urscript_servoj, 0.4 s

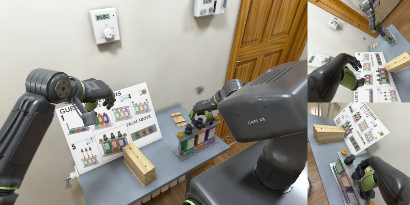R joints 75 65 -64 132 74 -71 32, 403 -173 1050, 0 1 -100, 82 57 0, 24, tips 15 28 124, 23 68 125, 6 67 125, -10 43 56, -22 41 51. L joints 118 67 -78 109 113 -70 -29, 442 223 1268, 43 1 -90, -30 94 -14, 31, tips 15 -24 124, 24 -70 125, 6 -70 125, -10 -40 66, -21 -39 60. Torso joints 451. Base. Camera -63 295 1625, 73 -37 -58, -48 -87 -4
servoj([1.3037, 1.1291, -1.1242, 2.2951, 1.2914, -1.2364, 0.5636]) # right
rq_move(190) # right
set_thumb([0.015, 0.028, 0.124]) # right
set_index([0.023, 0.068, 0.125]) # right
set_middle([0.006, 0.067, 0.125]) # right
set_ring([-0.010, 0.043, 0.056]) # right
set_little([-0.022, 0.041, 0.051]) # right
servoj([2.0533, 1.1643, -1.3620, 1.8951, 1.9657, -1.2282, -0.5115]) # left
rq_move(173) # left
set_thumb([0.015, -0.024, 0.124]) # left
set_index([0.024, -0.070, 0.125]) # left
set_middle([0.006, -0.070, 0.125]) # left
set_ring([-0.010, -0.040, 0.066]) # left
set_little([-0.021, -0.039, 0.060]) # left
set_torso([0.451])
set_base([0.000, 0.000, 0.0000])

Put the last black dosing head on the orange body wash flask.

servoj([1.4014, 0.8509, -1.2332, 2.3771, 0.9863, -1.8638, 1.5964]) # right
rq_move(231) # right
set_thumb([0.018, 0.045, 0.119]) # right
set_index([0.021, 0.057, 0.123]) # right
set_middle([0.006, 0.058, 0.121]) # right
set_little([-0.021, 0.041, 0.052]) # right
servoj([2.0593, 1.1576, -1.3593, 1.8842, 1.9694, -1.2365, -0.5120]) # left
rq_move(171) # left
set_index([0.023, -0.070, 0.125]) # left
set_middle([0.006, -0.069, 0.125]) # left
set_little([-0.021, -0.040, 0.059]) # left
set_torso([0.447])
set_base([0.000, 0.000, -0.0002])
